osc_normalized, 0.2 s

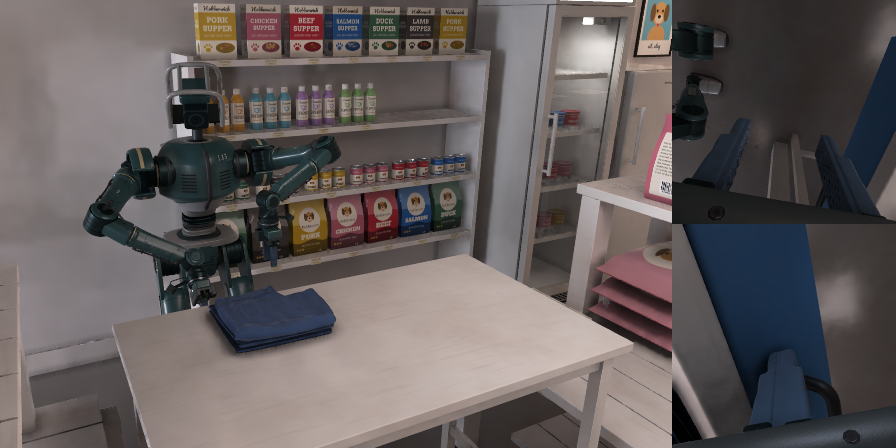R 533 -128 840, 68 1 -73, -73 -1 -68, 0. L 399 128 952, 1 1 -100, 100 0 1, 56. Base. Camera 2165 -516 1723, -84 43 -33, 45 89 1

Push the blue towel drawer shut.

[-0.032, 0.001, 0.006, -0.004, 0.015, -0.008, 0.99, 0.000, 0.000, 0.000, 0.000, 0.000, 0.000, -0.02, 0.000, 0.000, 0.000]
